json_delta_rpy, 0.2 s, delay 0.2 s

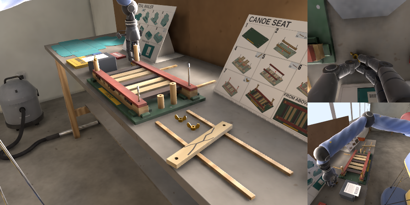R 825 284 841, -1 0 -100, 12 99 0, 0, tips 0 -8 175, 15 6 177, -15 3 176. Base. Camera 256 -957 1244, 42 80 -43, 86 -50 -8

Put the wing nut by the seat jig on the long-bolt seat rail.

{"arm": {"position": {"x": 0.1, "y": 0.1, "z": 27.3}}}
